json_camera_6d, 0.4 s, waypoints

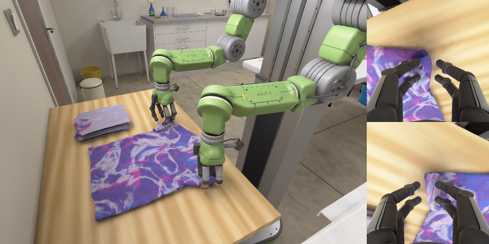R -89 -14 877, -4 81 59, 75 41 -52, 29, tips 19 -22 147, 18 23 147, -18 23 147, -18 -22 147. L 75 172 610, -1 85 53, 9 53 -85, 31, tips 18 24 147, 18 -24 147, -18 -23 147, -18 23 147. Base. Camera 518, 1 -82 -57
{"right": {"position": [-0.089, -0.014, 0.877], "rotation": [0.658, -0.420, 0.625, 0.752, 0.412, -0.515], "gripper": 0.029, "thumb": [0.019, -0.022, 0.147], "index": [0.018, 0.023, 0.147], "middle": [-0.018, 0.023, 0.147], "ring": [-0.018, -0.022, 0.147]}, "left": {"position": [0.075, 0.172, 0.610], "rotation": [0.996, -0.036, 0.078, 0.085, 0.526, -0.846], "gripper": 0.031, "thumb": [0.018, 0.024, 0.147], "index": [0.018, -0.024, 0.147], "middle": [-0.018, -0.023, 0.147], "ring": [-0.018, 0.023, 0.147]}, "base": [0.000, 0.000, 0.000]}

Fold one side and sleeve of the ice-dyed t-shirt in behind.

{"right": {"position": [-0.074, -0.029, 0.842], "rotation": [0.657, -0.419, 0.626, 0.735, 0.540, -0.410], "gripper": 0.040, "thumb": [0.019, -0.028, 0.147], "index": [0.018, 0.028, 0.147], "middle": [-0.018, 0.028, 0.147], "ring": [-0.018, -0.028, 0.147]}, "left": {"position": [0.067, 0.132, 0.612], "rotation": [0.996, -0.031, 0.082, 0.087, 0.386, -0.918], "gripper": 0.039, "thumb": [0.018, 0.028, 0.147], "index": [0.018, -0.028, 0.147], "middle": [-0.018, -0.028, 0.147], "ring": [-0.018, 0.028, 0.147]}, "base": [0.000, 0.000, 0.000]}
